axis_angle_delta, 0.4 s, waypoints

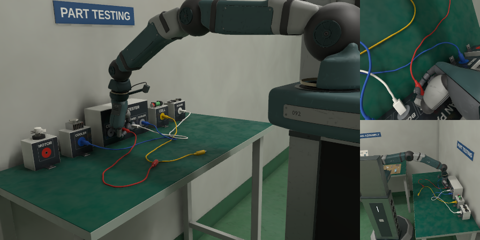R 70 -704 835, -54 -40 -74, 73 21 -64, 1, tips 21 35 106, 19 57 108, 6 45 63. Base. Camera 734 239 1148, -69 -69 -24, -70 71 -3

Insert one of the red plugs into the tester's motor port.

position: 0.0 -0.9 0.4; rotation: -1.00 0.00 -0.03 0.5; gripper: 0.0; thumb: -0.1 2.2 -1.6; index: 0.5 -2.1 -1.6; middle: 0.0 -0.1 0.0
